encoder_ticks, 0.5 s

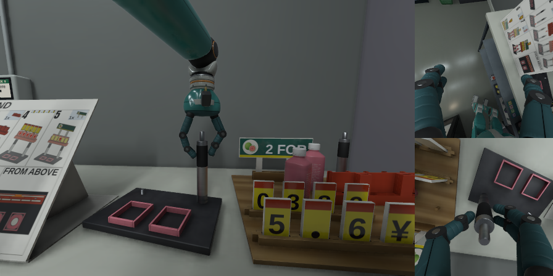R joints 127 -16 115 113 80 89 56, 422 -304 156, 0 0 -100, 57 82 0, 31, tips 0 -24 145, 12 24 147, -12 24 147. L joints 110 102 -53 122 -75 95 -19, 390 323 375, 50 1 -86, 30 -94 17, 126, tips 0 75 145, 12 -74 147, -12 -74 147. Torso joints 471. Base. Head -46 6. Camera 172 -66 225, 69 -71 -11, -72 -70 0
3490,1861,3360,3329,2955,3060,2680,31,0,-24,145,12,24,147,-12,24,147,3296,3214,1440,3442,1200,3127,1827,126,0,75,145,12,-74,147,-12,-74,147,471,0,0,2048,1528,2117

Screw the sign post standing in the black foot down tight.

3528,1877,3413,3325,2933,3015,1941,31,0,-23,145,12,23,147,-12,24,147,3294,3213,1438,3442,1199,3125,1826,126,0,75,145,12,-74,147,-12,-74,147,471,0,0,2048,1529,2117
